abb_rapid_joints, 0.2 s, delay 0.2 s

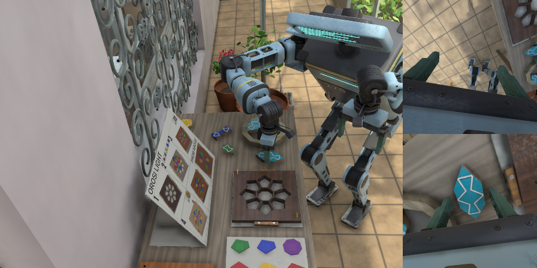R joints 129 25 -94 99 90 -87 -42, 524 -78 30, 0 0 -100, 90 44 0, 71. L joints 161 45 -95 94 115 -106 52, 517 254 279, 0 0 -100, 0 -100 0, 110. Torso joints 219. Base. Camera 1395 615 1085, -48 -60 -64, -72 69 -11
T_ROB_R: MoveAbsJ [128.9,24.9,-93.8,99.2,90.2,-86.6,-41.6], vmax, fine, tool0;
T_ROB_R: g_MoveTo 70.9;
T_ROB_L: MoveAbsJ [161.0,45.1,-95.5,94.4,114.9,-105.8,51.6], vmax, fine, tool0;
T_ROB_L: g_MoveTo 110.0;
Set_torso [218.8];
Set_base [0.0,0.0,0.0];

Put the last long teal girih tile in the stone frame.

T_ROB_R: MoveAbsJ [128.2,24.8,-94.2,99.0,89.5,-86.0,-41.6], vmax, fine, tool0;
Set_base [-0.1,0.0,0.0];
